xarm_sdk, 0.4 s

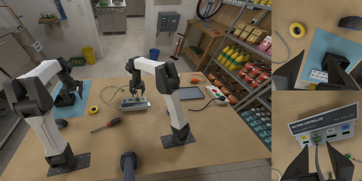R 377 -122 70, -12 -2 -99, 17 98 -4, 57. L 398 292 109, -3 0 -100, -4 100 0, 75. Camera -82 -16 644, 66 -13 -74, -20 -98 0
right.set_servo_cartesian([377.3, -122.4, 70.0, -177.7, -6.5, 170.1])
right.set_gripper_position(649)
left.set_servo_cartesian([398.0, 292.2, 108.7, 180.0, -1.5, -177.5])
left.set_gripper_position(850)

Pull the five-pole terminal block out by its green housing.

right.set_servo_cartesian([378.3, -121.2, 69.2, -178.2, -6.3, 170.3])
right.set_gripper_position(653)
